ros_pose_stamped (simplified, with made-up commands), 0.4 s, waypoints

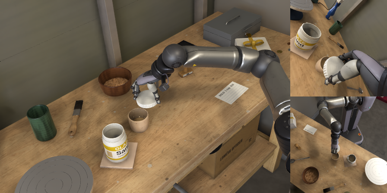R 440 -443 1036, 0 0 -100, 90 -44 0, 68, tips 12 -1 106, 18 80 107, 3 79 105, -11 78 102. Camera 419 375 1724, 2 -77 -64, -100 4 -9
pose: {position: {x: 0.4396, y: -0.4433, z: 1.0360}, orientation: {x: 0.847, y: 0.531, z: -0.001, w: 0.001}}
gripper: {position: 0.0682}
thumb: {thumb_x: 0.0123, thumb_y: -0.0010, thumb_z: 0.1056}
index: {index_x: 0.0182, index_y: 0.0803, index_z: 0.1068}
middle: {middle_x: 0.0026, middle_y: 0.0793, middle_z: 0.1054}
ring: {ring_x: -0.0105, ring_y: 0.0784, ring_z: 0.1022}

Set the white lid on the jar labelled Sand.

pose: {position: {x: 0.5522, y: -0.3351, z: 1.0582}, orientation: {x: 0.726, y: 0.688, z: -0.001, w: 0.001}}
gripper: {position: 0.0531}
thumb: {thumb_x: 0.0153, thumb_y: 0.0450, thumb_z: 0.0996}
index: {index_x: 0.0152, index_y: 0.0564, index_z: 0.1078}
middle: {middle_x: 0.0046, middle_y: 0.0623, middle_z: 0.1034}
ring: {ring_x: -0.0105, ring_y: 0.0792, ring_z: 0.1022}
